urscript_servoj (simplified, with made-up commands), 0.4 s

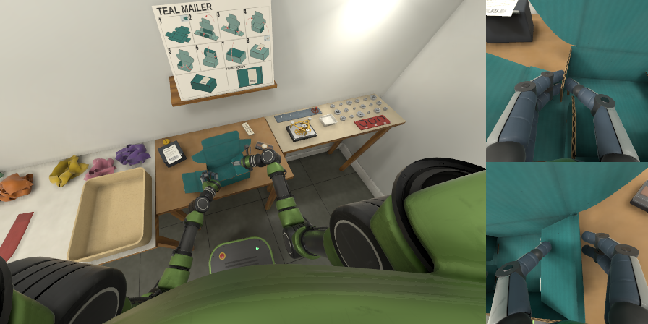R joints -1 0 96 54 -74 63, 576 -97 62, 58 22 -79, 20 -97 -12, 46, tips 0 -33 145, 12 31 146, -12 30 146. L joints -18 -16 97 53 -20 51, 539 97 44, 88 13 -45, 15 -99 1, 0, tips 0 4 144, 12 -11 148, -12 -12 148. Torso joints 661. Base. Camera 96 -13 852, 51 -10 -86, -19 -98 0
right: servoj([-0.0185, 0.0004, 1.6830, 0.9506, -1.3001, 1.0960])
right: rq_move(161)
right: set_thumb([0.000, -0.033, 0.145])
right: set_index([0.012, 0.031, 0.146])
right: set_middle([-0.012, 0.030, 0.146])
left: servoj([-0.3173, -0.2812, 1.7009, 0.9258, -0.3442, 0.8909])
left: rq_move(255)
left: set_thumb([0.000, 0.004, 0.144])
left: set_index([0.012, -0.011, 0.148])
left: set_middle([-0.012, -0.012, 0.148])
set_torso([0.661])
set_base([0.000, 0.000, 0.0000])

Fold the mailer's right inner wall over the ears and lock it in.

right: servoj([-0.0954, -0.0245, 1.6611, 0.8181, -1.1140, 1.0612])
right: rq_move(163)
right: set_thumb([0.000, -0.031, 0.146])
right: set_index([0.012, 0.030, 0.146])
left: servoj([-0.3242, -0.2750, 1.6744, 0.9688, -0.3208, 0.8342])
left: set_thumb([0.000, -0.005, 0.141])
left: set_index([0.012, -0.001, 0.143])
left: set_middle([-0.012, 0.002, 0.143])
set_base([0.000, 0.000, -0.0001])
